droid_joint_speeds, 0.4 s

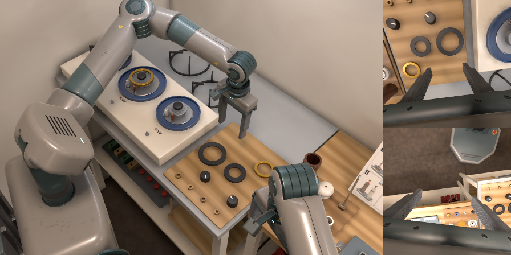R joints 125 54 -92 124 -58 100 -108, 432 -262 274, 0 0 -100, 0 100 0, 128. L joints 112 35 -110 101 -73 81 -103, 603 185 124, -1 1 -100, -27 96 1, 80. Torso joints 646. Base. Camera 108 -522 1135, 28 58 -77, 90 -44 0

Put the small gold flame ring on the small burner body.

[0.00, 0.00, 0.00, 0.00, 0.00, 0.00, 0.00, 0.00, -0.18, -0.56, 0.05, -0.55, 0.03, -0.04, 0.02, 0.38, 0.000, 0.000, 0.000, 0.000]
